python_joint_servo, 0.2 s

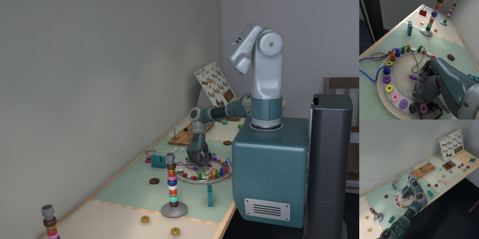R joints 71 77 -90 58 130 -96 -100, 374 -508 12, -29 5 -96, 16 99 0, 10, tips 18 29 106, 18 64 108, 7 44 74, -10 41 66, -21 39 59. Torso joints 623. Base. Camera -61 842 699, 35 -88 -32, -93 -35 -6
arm.servo_j([1.233, 1.351, -1.565, 1.007, 2.262, -1.670, -1.737])
arm.gripper.move(0.010)
arm.move_thumb(0.018, 0.029, 0.106)
arm.move_index(0.018, 0.064, 0.108)
arm.move_middle(0.007, 0.044, 0.074)
arm.move_ring(-0.010, 0.041, 0.066)
arm.move_little(-0.021, 0.039, 0.059)
torso.move(0.623)
base.move(0.000, 0.000, 0.000)

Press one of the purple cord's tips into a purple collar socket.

arm.servo_j([1.215, 1.343, -1.567, 1.000, 2.268, -1.656, -1.751])
arm.move_thumb(0.018, 0.029, 0.107)
